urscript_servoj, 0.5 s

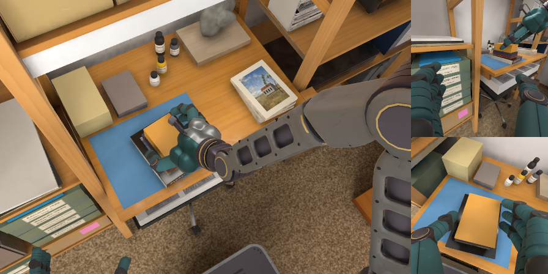R joints -25 31 -12 135 21 -28 53, 686 -28 113, 68 17 -71, 35 -93 12, 125, tips 0 -76 232, 37 73 235, 0 78 235, -37 73 235. L joints 75 46 7 129 76 71 -99, 487 354 54, 82 -57 -7, -57 -82 3, 202, tips 0 120 232, 37 -117 234, 0 -117 234, -37 -117 234. Torso joints 21. Camera 243 171 1173, 33 -26 -91, -51 -86 6
servoj([-0.4396, 0.5476, -0.2168, 2.3630, 0.3673, -0.4963, 0.9305]) # right
rq_move(96) # right
set_thumb([0.000, -0.076, 0.232]) # right
set_index([0.037, 0.073, 0.235]) # right
set_middle([0.000, 0.078, 0.235]) # right
set_ring([-0.037, 0.073, 0.235]) # right
servoj([1.3023, 0.8082, 0.1235, 2.2467, 1.3302, 1.2402, -1.7225]) # left
rq_move(0) # left
set_thumb([0.000, 0.120, 0.232]) # left
set_index([0.037, -0.117, 0.234]) # left
set_middle([0.000, -0.117, 0.234]) # left
set_ring([-0.037, -0.117, 0.234]) # left
set_torso([0.021])

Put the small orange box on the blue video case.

servoj([-0.4499, 0.5324, -0.2246, 2.3637, 0.3778, -0.4821, 0.9205]) # right
rq_move(102) # right
set_index([0.037, 0.073, 0.234]) # right
set_middle([0.000, 0.074, 0.235]) # right
